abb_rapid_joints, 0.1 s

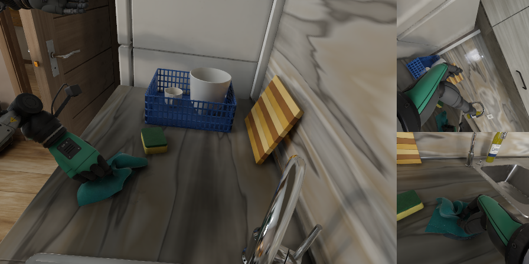R joints 3 42 -29 122 -9 -98 129, 421 -294 15, 48 4 -87, 10 -99 1, 0, tips 17 39 123, 16 54 124, 6 45 63, -10 43 56, -22 42 51. L joints 27 34 -15 110 -83 38 -123, 509 69 367, -6 -98 17, -99 8 7, 96, tips 15 12 123, 21 -106 124, 4 -106 125, -13 -107 122, -28 -104 102. Torso joints 375. Camera 231 -758 462, 62 56 -55, 72 -69 11
T_ROB_R: MoveAbsJ [2.6,42.3,-28.8,122.4,-9.0,-98.0,129.0], vmax, fine, tool0;
T_ROB_R: g_MoveTo 0.0;
T_ROB_R: Set_thumb [17.4,39.3,123.1];
T_ROB_R: Set_index [16.4,54.4,123.9];
T_ROB_R: Set_middle [6.3,44.7,62.6];
T_ROB_R: Set_ring [-10.5,42.7,56.0];
T_ROB_R: Set_little [-22.1,41.9,51.3];
T_ROB_L: MoveAbsJ [27.3,34.2,-15.0,109.8,-82.9,38.1,-122.7], vmax, fine, tool0;
T_ROB_L: g_MoveTo 96.0;
T_ROB_L: Set_thumb [15.1,12.0,123.1];
T_ROB_L: Set_index [21.1,-105.6,124.2];
T_ROB_L: Set_middle [4.0,-106.2,125.3];
T_ROB_L: Set_ring [-12.6,-106.9,121.5];
T_ROB_L: Set_little [-28.1,-104.4,102.2];
Set_torso [375.5];

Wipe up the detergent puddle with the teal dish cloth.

T_ROB_R: MoveAbsJ [-5.2,48.7,-23.6,126.1,-5.6,-94.7,131.4], vmax, fine, tool0;
T_ROB_R: Set_thumb [19.3,64.4,111.0];
T_ROB_R: Set_index [21.3,31.2,112.1];
T_ROB_R: Set_middle [6.2,44.6,63.1];
T_ROB_R: Set_ring [-10.6,42.8,55.7];
T_ROB_R: Set_little [-21.6,41.5,52.0];
T_ROB_L: MoveAbsJ [27.6,34.1,-15.3,109.7,-83.2,38.0,-122.4], vmax, fine, tool0;
